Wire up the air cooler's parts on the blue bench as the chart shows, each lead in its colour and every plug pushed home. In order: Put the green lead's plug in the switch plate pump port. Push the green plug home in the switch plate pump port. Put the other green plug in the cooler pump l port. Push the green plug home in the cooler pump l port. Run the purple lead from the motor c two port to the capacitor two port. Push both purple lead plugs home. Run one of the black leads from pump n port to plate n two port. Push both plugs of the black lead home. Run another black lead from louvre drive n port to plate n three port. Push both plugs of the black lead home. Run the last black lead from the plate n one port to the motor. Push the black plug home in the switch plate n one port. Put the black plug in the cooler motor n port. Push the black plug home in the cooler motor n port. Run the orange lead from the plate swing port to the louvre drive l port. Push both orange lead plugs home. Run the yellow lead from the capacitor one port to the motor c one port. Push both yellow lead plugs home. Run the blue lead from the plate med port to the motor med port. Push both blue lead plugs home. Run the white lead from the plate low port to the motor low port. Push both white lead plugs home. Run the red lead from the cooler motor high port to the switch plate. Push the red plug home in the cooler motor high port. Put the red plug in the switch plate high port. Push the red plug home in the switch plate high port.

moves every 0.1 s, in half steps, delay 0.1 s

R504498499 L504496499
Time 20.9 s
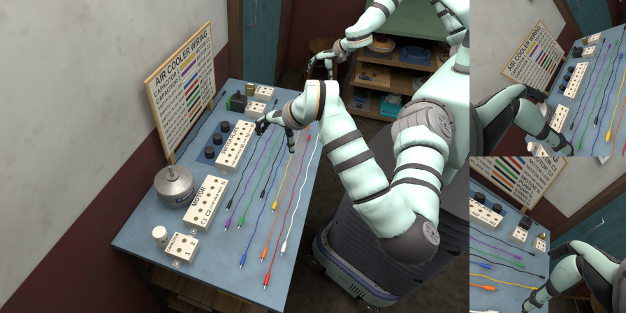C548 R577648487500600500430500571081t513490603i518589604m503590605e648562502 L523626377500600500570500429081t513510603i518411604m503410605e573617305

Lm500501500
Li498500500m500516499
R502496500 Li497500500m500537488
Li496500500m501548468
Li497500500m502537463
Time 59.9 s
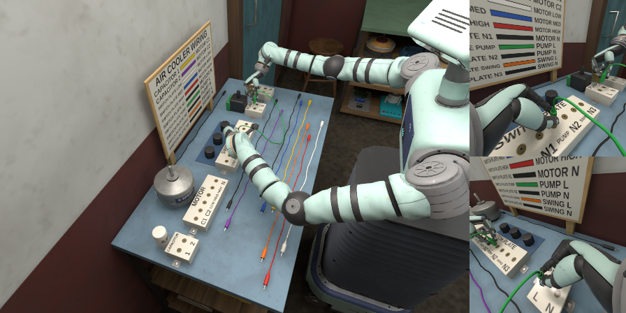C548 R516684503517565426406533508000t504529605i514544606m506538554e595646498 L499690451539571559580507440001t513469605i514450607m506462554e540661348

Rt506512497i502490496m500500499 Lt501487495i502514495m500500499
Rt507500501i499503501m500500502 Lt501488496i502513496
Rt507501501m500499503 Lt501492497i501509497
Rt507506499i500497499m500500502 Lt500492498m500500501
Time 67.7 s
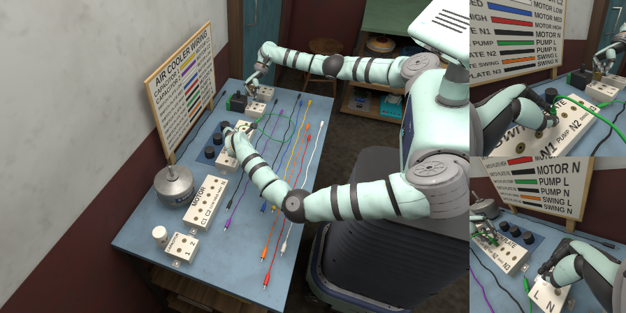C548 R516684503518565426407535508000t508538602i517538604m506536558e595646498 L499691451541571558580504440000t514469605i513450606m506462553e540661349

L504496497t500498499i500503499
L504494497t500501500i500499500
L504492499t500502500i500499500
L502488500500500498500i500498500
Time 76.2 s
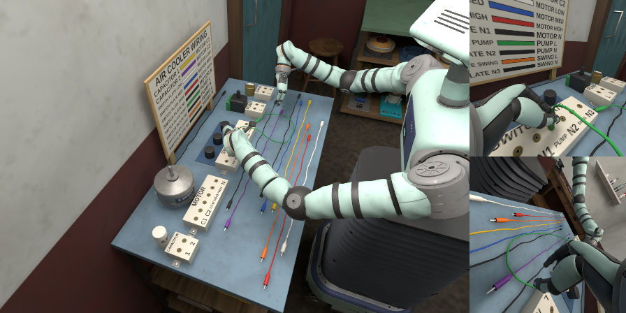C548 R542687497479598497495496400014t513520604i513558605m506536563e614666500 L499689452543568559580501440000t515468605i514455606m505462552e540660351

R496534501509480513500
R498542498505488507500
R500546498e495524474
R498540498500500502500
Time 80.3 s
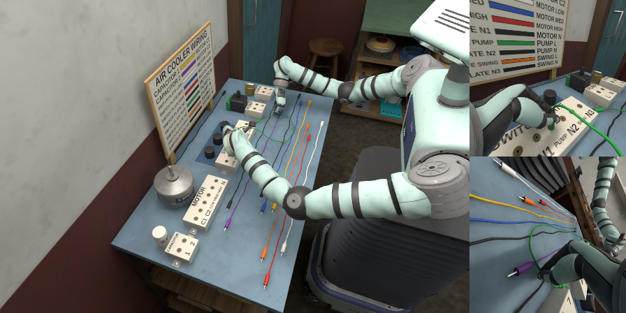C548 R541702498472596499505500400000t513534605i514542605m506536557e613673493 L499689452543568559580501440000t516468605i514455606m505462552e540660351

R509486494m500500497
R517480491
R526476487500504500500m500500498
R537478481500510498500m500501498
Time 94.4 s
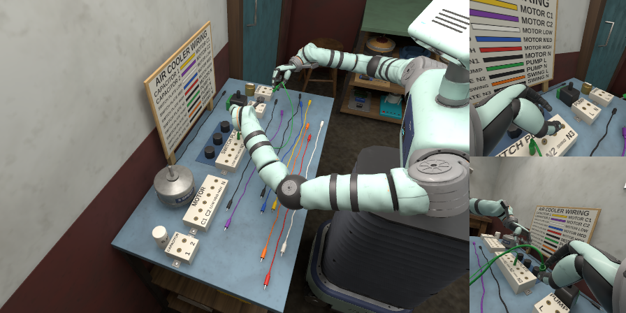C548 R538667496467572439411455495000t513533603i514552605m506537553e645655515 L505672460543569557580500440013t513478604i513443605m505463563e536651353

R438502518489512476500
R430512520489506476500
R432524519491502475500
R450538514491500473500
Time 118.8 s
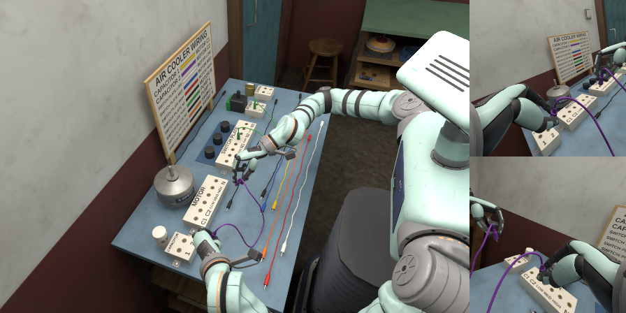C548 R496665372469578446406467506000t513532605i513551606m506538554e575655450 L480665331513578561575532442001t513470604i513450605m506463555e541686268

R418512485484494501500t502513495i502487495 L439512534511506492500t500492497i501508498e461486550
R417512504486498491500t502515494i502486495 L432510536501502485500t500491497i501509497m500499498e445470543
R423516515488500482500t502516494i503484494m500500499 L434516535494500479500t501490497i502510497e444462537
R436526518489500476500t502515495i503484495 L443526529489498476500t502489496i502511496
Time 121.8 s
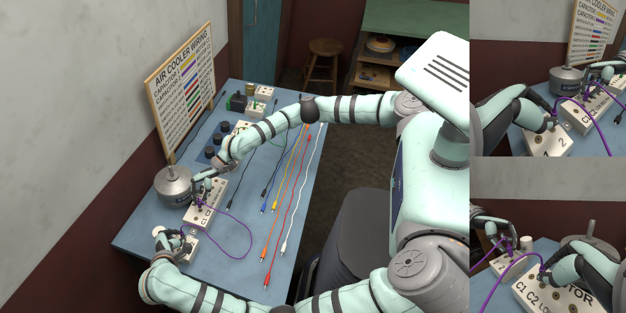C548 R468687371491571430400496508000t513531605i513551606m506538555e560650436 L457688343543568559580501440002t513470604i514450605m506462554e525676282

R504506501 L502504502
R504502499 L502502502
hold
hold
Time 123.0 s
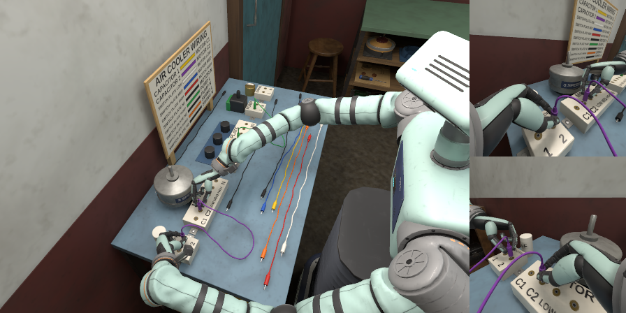C548 R468690371491571430400496508000t514532605i514551606m506538553e560651435 L457690343543568559580501440001t514470604i514451605m506462554e525676282

L502500500i501512496m500500499
hold
hold
hold
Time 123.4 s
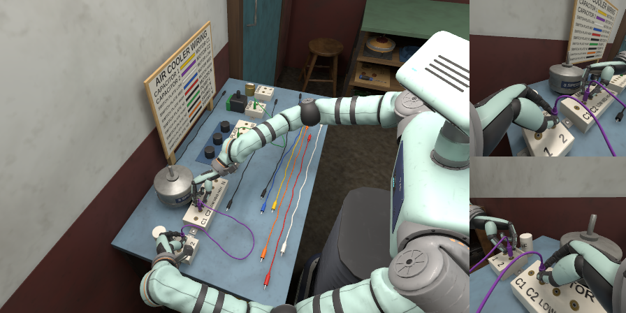C548 R468690371491571430400496508000t514532605i514551606m506538553e560651435 L457690342543568559580501440000t514469604i513451605m506462553e525676282

L500502500
R502502498 L500502498
R502504498 L502502498
R504504499 L502504500
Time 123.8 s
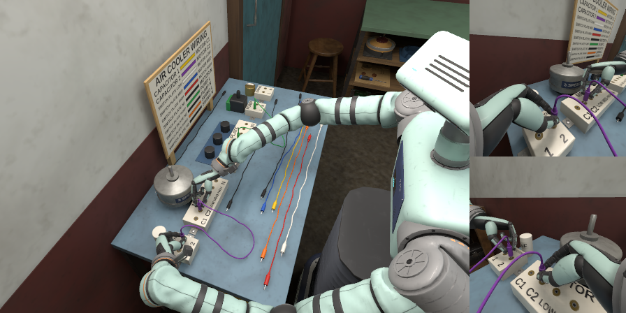C548 R468690371491571430400496508000t514532605i514551606m506538553e560651435 L457690342543568559580501440000t514469604i513451605m506462553e525676282

R504502501 L502504502
hold
R502502500
R502502498
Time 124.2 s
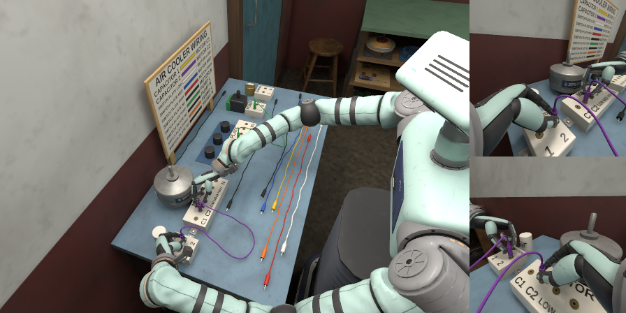C548 R469690371491571430400496508000t514532605i514551606m506538553e560651435 L457691342543568559580501440000t514469604i513451605m506462553e525676282

L502502500t499489496
hold
hold
R504498499t500511496i501488496 L502498502t499491497i502509497
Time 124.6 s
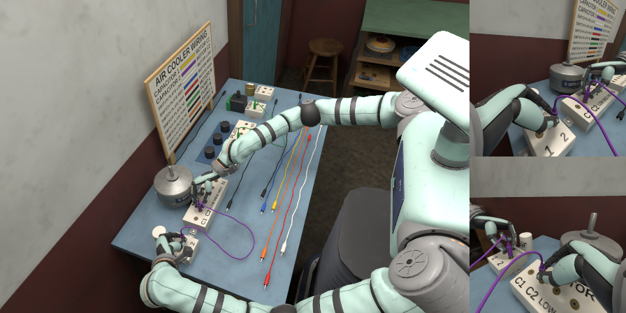C548 R468690371491571430400496508000t514532605i514551606m506538553e560651435 L457691342543568559580501440000t514469604i513451605m506462553e525676282

Rt500504499i500496499 Lt500497499i501503499
R502496500t500499500i500501500 L502496502t500501500i500499500
R502494500t500499500 L502492500t500501500i499499500
R502488498500500498500t500498500i500502500 L504488501498500500500t500502500i499498500
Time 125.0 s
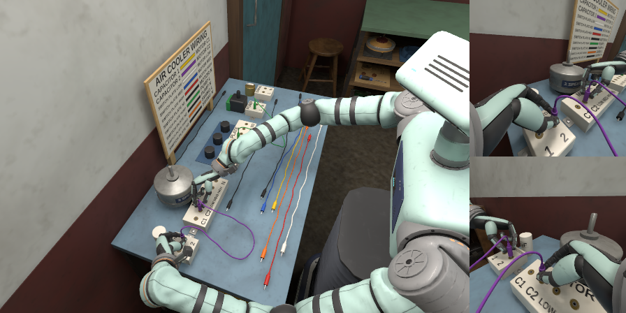C548 R468690371491571430400496508002t514531605i513552606m506538553e560651435 L457691342543568559580501440003t514471604i513449605m506462553e525676282

R502484498497500496500t500498500i500502500 L505484503t500502500i499498500
R504482497497500494500t500494499i500505499m500500501 L505480503498500502500t501503500i500497500
R504482497497500494500i500502499m500499505e491486496 L507480503496500503500t500502500i500498500e496496509
Ri499500499m500500505 Lt500502500m500501504
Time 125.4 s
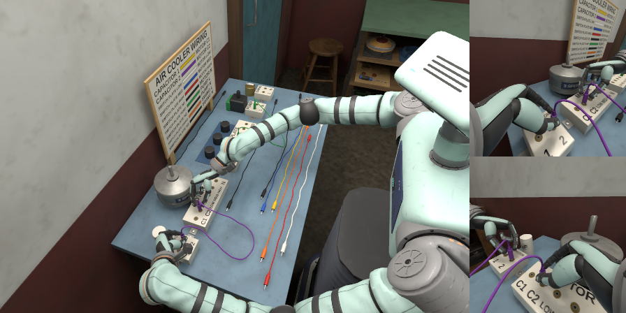C548 R468688371493570429400499508005t514528605i514554606m506538553e560650435 L457688343543569559580501440006t514473604i513447605m506462553e525676282

R502494500t499498500m500500505 L502494502
Lt499501500m500501507
Lt499501500m499500504
Rt500503500i500498500m499499504 Lt499498500i500503500m499500506
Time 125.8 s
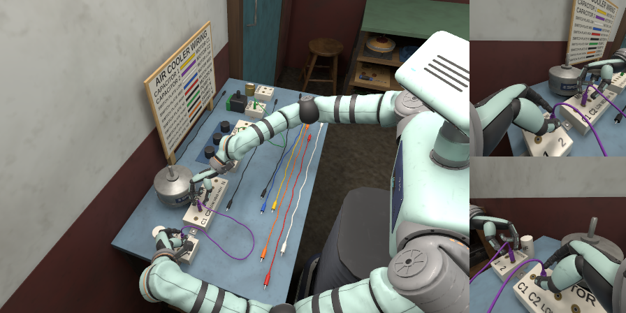C548 R468687370494570428400500508009t513524604i513555605m506537559e559648435 L457687343543570558580500440007t513475604i513446605m506464558e525676283

R502496502t500505500i501495500 L502496502t499496500i500505500
R498496502t500505500 L503494504i501506500
Rt500505500i501495500 Lt500496500i501506500
R502496500t500504500i500495500 Lt500496500i501506500
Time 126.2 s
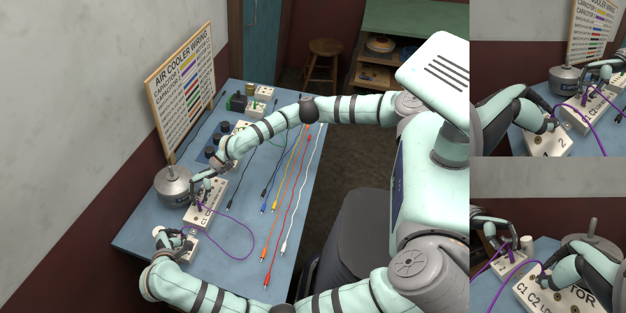C548 R467687370494570428400500508003t513528604i513551605m505536562e559648434 L457687343543570558580500440003t512472604i513450606m505464562e525676283

Rt500504500 L502498502t500496500i500506500
Rt500499500i500495500 Lt501500500i500503499
Rt500501500 Lt501496498i501506497m500500499
R504498499t500505498i501495498m500500499 Lt501491497i502509496m500500497
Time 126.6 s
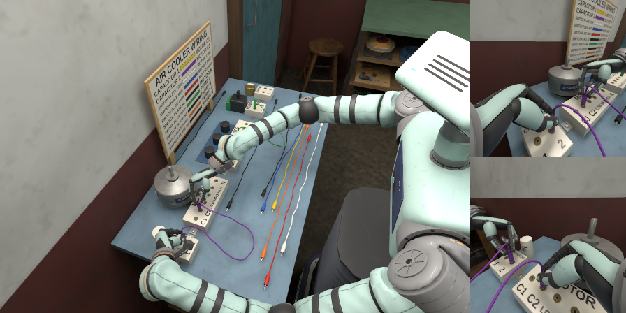C548 R467687370494570428400500508000t513529605i513547606m505536562e559648434 L457687343543570558580500440000t513471605i514455606m505464563e524676283

R504504499t501511497i501493497m501500498 L502504500t501486496i502510496
R504512501t501512496i501493496m501500497 L502512500t501485496i502511496m500500497
R504518501i501492496 L502518500t501484496i502511496m500500497
R502522500t500511496i502490496m500500497 L502524500t500483495i501512495
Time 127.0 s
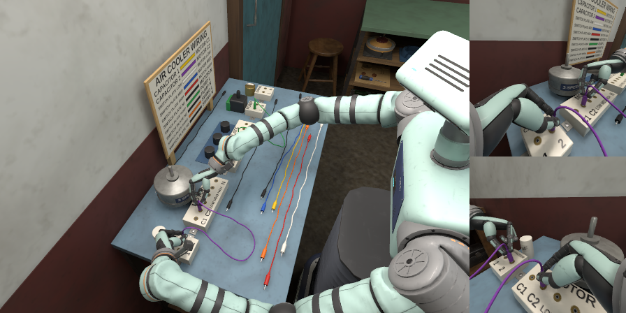C548 R467688371494569428400500508000t514531604i514546605m505536561e559649434 L457688343543570558580501440000t514472605i515458605m505463560e525676283

R500522500m500500497 L500524500m500500497
R498522500 L498524500
Rm500500497 L500524500
Lm501500498
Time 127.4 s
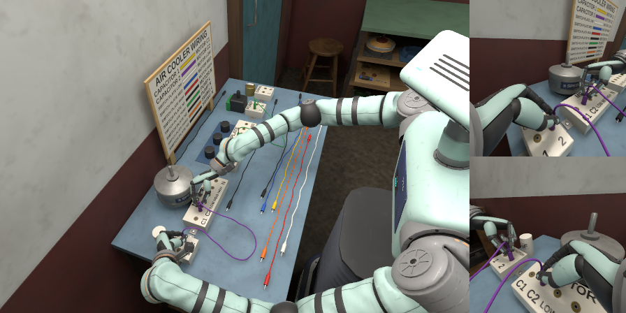C548 R468689371494569428400499508000t516531604i515546605m506536557e559650433 L457689343542569558580501440000t515470605i514456606m505463556e524676284

hold
Rm500500498
Lm500500498
R500510500t498506498i500495498m500500501 L502512500t498491497i501508497m500500501
R500508500t497498500i499504500m500500505 L502510500t497501499i499496500m499500505
R500502498t497492500i498510500m500500507 L502504502t497507499i498489499m500501507
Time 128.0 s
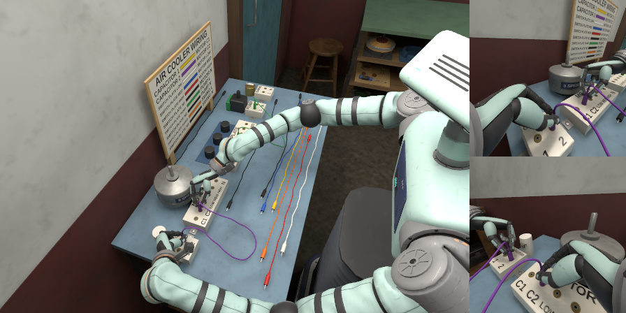C548 R468689371494569428400499508000t516531604i514546605m506536555e559650433 L457689343542569558580501440000t515470605i514456606m506463554e524676284

R502496500t497491500i498511501 L502498500t497508499i498487499m500501506
R502486502t496491500i498511501m499500504 L501488496t497509500i498486499m500500504
R507472507t498494500i500504501 L500472492t498506500i499493500
R515458513502502500500t499499500i500501500 L504458487t500502500i500499500
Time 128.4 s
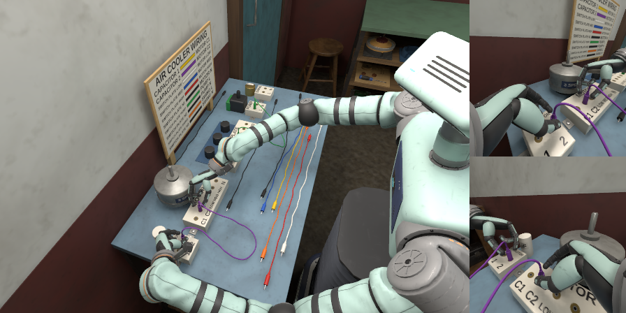C548 R467689371494570428400500508011t513523604i513556605m506536561e559649434 L457689343543570558580500440010t513477604i513444605m506464561e524676283

R518446521504502499500t500501500 L505446483496500503500t500499500
R528436529510502498500 L507436482489498506500
R535428536518504497500 L511430484483496509500
R545424542525506493500 L519424484478494512500e483474477
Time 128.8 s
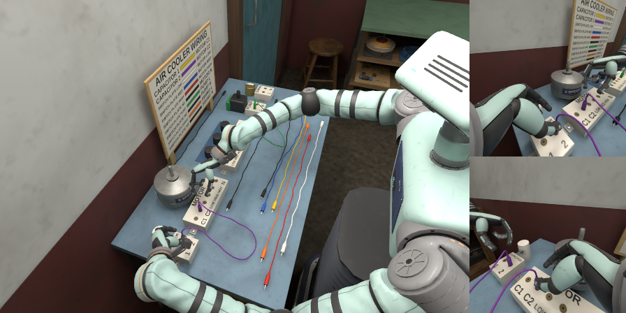C548 R471676377493574433401500511012t512522604i513557605m505536562e562638444 L457677339540574554581499441013t512478604i513443605m505464562e522672277

R552424547529506490500 L528422484474494513500e483470477
R559434552533506490500 L531432484472494516500
R564446557533506492500 L533446481472492516500
R569462562535506491500 L535462479470492516500
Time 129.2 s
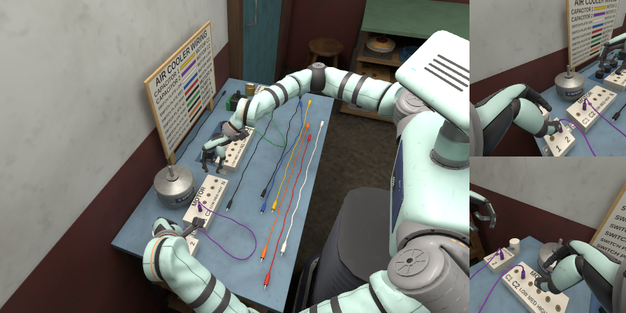C548 R482662388494587451401502516012t512522604i513557605m505536562e568622454 L462662335528588540584498446012t512478604i513443605m505464562e519665269

R572472567535508489500 L535474479469492516500
R575478569535508489500e545444530 L537480479470492516500
R575480569537508489500e546444526 L539480478470494516500
R575480569537508489500 L539480478469494516500
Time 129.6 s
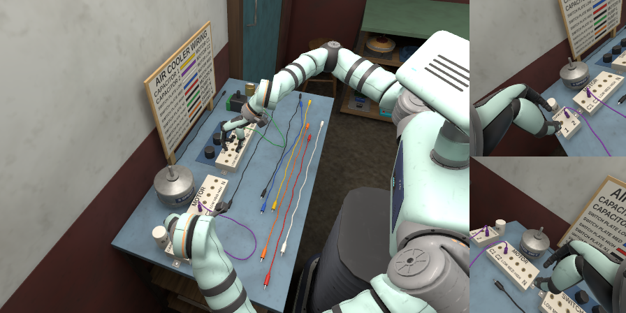C548 R498657404497597476403502524012t512522604i513557605m505536562e579610461 L470657329514597519588497453012t512478604i513443605m505464562e517659261

R575480569537508489500 L537478479469492516500e488458480
R575480569536508487500 L537478479469492516500
R575480569534508487500 L537480481469492516500
R572482566535508489500 L537482481470492514500
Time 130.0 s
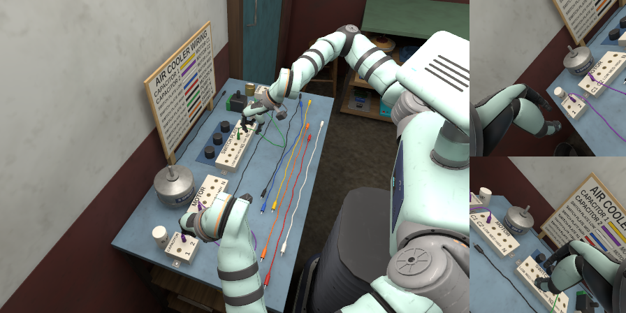C548 R512653418502600499404502529012t512522604i513557605m505536562e587603465 L476654325502600499591498458012t512478604i513443605m505464562e516651257

R565484561533508490500 L533482481474494513500
R550488545525506491500 L526486485480496510500
R532492530515504495500 L517492491487496507500
R515494515507502497500 L507494495
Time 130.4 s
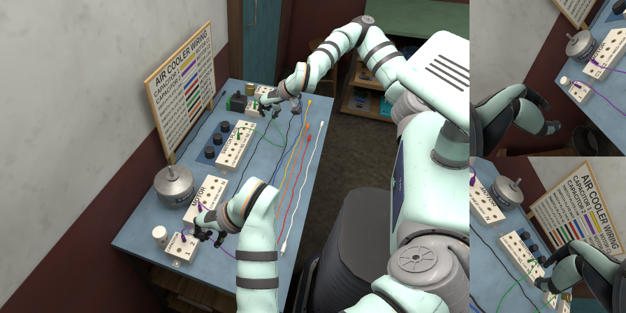C548 R526650433508597522406499535012t512522604i513557605m505536562e598598468 L483650320491597478593500464012t512478604i513443605m505464562e513636253

L504496497498500500500
R502498500502500498500
hold
hold
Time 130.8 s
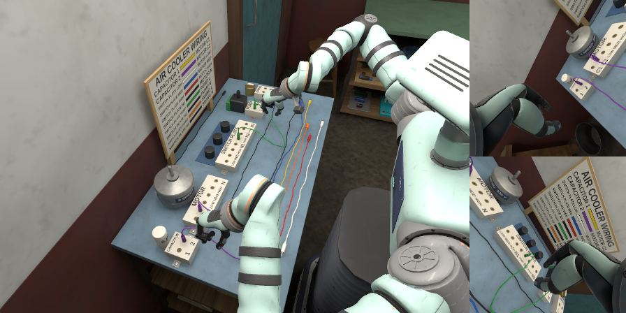C548 R527650434509597524407500536012t512522604i513557605m505536562e598598468 L483650320490597476593501464012t512478604i513443605m505464562e513635253

B501495500
B503485500
B505475500
B507465501
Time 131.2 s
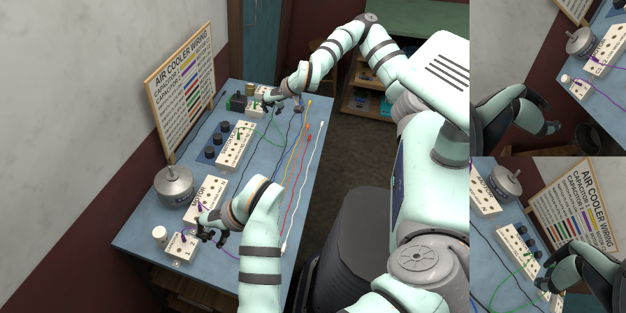C548 R528649437510596525407500536012t512522604i513557605m505536562e600598474 L484650322490597477593501464012t512478604i513443605m505464562e514635259

B509456501
B511449500
B512444500
B512439501
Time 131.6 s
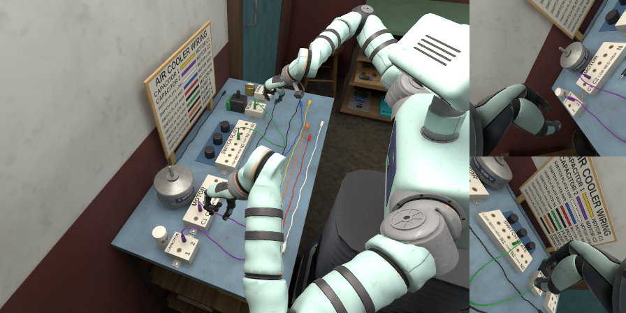C548 R531650456509597524407500536012t512522604i513557605m505536562e602598489 L487650341490597476593500464012t512478604i513443605m505464562e517635274

B513436501
B514435501
B513436500
B512438500
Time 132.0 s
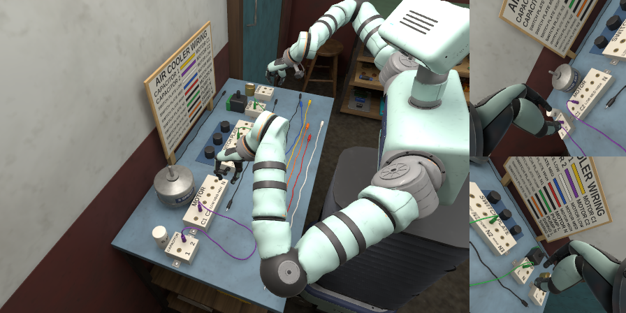C548 R536650487509597524406500535012t512522604i513557605m505536562e607597524 L492650372490597476594500465012t512478604i513443605m505464562e523635309

B512443501
B511449501
B509456500
B507464500
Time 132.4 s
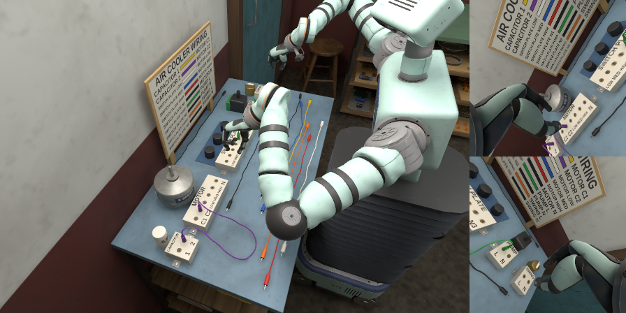C548 R540650512509597524406500535012t512522604i513557605m505536562e611597547 L496650397490597476594500465012t512478604i513443605m505464562e527635332

B505474500
B504484500
hold
hold
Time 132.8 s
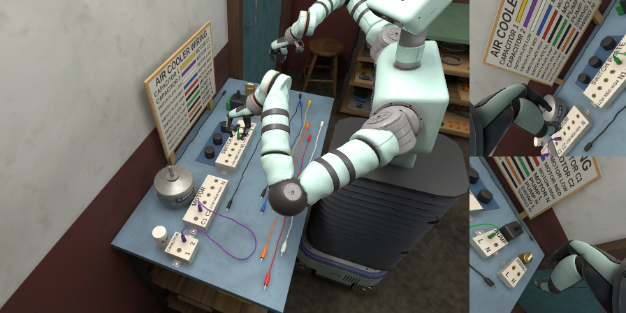C548 R541650522509597524406500535012t512522604i513557605m505536562e611597555 L498650407490596476594501465012t512478604i513443605m505464562e528635339

hold
hold
hold
hold
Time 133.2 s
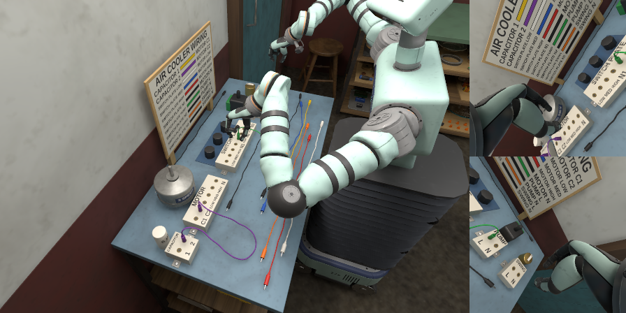C548 R541650521509597524406500535012t512522604i513557605m505536562e612597555 L498650406490597476594500465012t512478604i513443605m505464562e528635340

hold
hold
R500496498
R495500507496502503500
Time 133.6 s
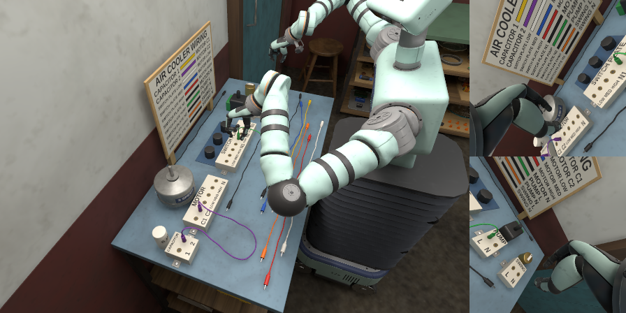C548 R541650521509597524406500535012t512522604i513557605m505536562e612597555 L498650406491597476594500465012t512478604i513443605m505464562e528635340

R487506517491506508500
R473512528484512511500
R461516538481514516500
R454518546477516519500
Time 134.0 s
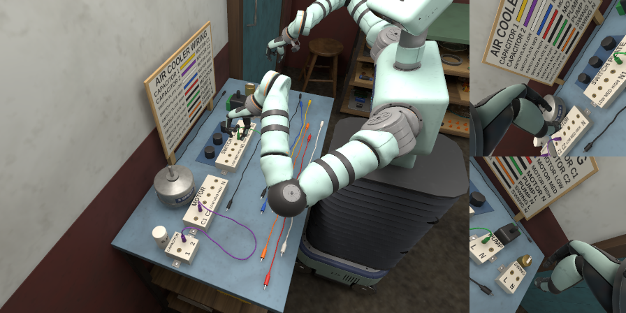C548 R537652524506598517408499540012t512522604i513557605m505536562e613600556 L498650406490597476594500465012t512478604i513443605m505464562e528635340

R452520546475518519500
R452520546476518521500
R452522548476518521500
R450522548474518521500
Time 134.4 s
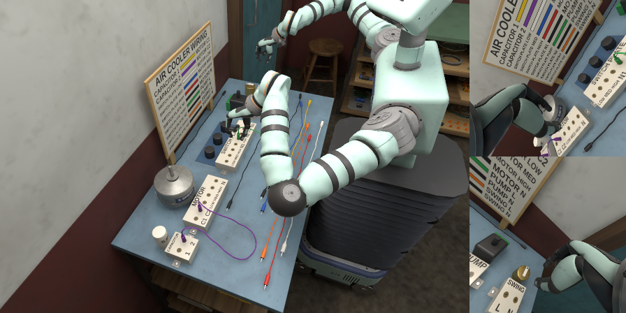C548 R524658535492600497416495554012t512522604i513557605m505536562e614607558 L498650406490597476594500465012t512478604i513443605m505464562e528635339

R450522546474518521500
R452524544476518521500
R451528542476518521500
R450538538477516519500
